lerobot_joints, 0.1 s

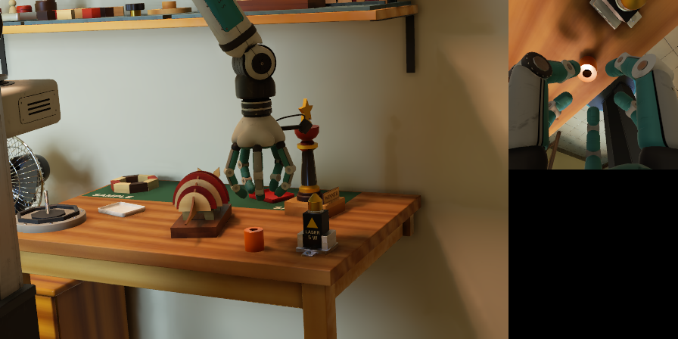R joints 51 46 103 0 31 153, 391 -406 126, 0 0 -100, -92 39 0, 58, tips 0 -37 146, 35 -12 146, 22 30 147, -21 30 146, -35 -11 147. Torso joints 869. Base. Camera -1181 -877 510, 94 29 -20, 28 -96 -6
{"j1.pos": 50.8, "j2.pos": 45.8, "j3.pos": 103.1, "j4.pos": -0.1, "j5.pos": 31.0, "j6.pos": 152.5, "grip.pos": 37, "thumb_x.pos": 0.0, "thumb_y.pos": -37.4, "thumb_z.pos": 146.4, "index_x.pos": 35.1, "index_y.pos": -11.9, "index_z.pos": 146.2, "middle_x.pos": 21.6, "middle_y.pos": 29.5, "middle_z.pos": 146.5, "ring_x.pos": -21.4, "ring_y.pos": 29.8, "ring_z.pos": 146.2, "little_x.pos": -35.1, "little_y.pos": -10.9, "little_z.pos": 146.8, "t1.pos": 868.6, "forward.pos": 0.0, "left.pos": 0.0, "turn_left.pos": 0.0}

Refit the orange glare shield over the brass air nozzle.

{"j1.pos": 49.4, "j2.pos": 49.4, "j3.pos": 104.3, "j4.pos": -0.3, "j5.pos": 26.2, "j6.pos": 150.7, "grip.pos": 37, "thumb_x.pos": 0.0, "thumb_y.pos": -37.5, "thumb_z.pos": 146.3, "index_x.pos": 35.5, "index_y.pos": -12.3, "index_z.pos": 145.7, "middle_x.pos": 22.3, "middle_y.pos": 29.1, "middle_z.pos": 146.3, "ring_x.pos": -21.4, "ring_y.pos": 29.7, "ring_z.pos": 146.1, "little_x.pos": -35.9, "little_y.pos": -11.5, "little_z.pos": 145.9, "t1.pos": 868.7, "forward.pos": 0.0, "left.pos": 0.1, "turn_left.pos": 0.0}
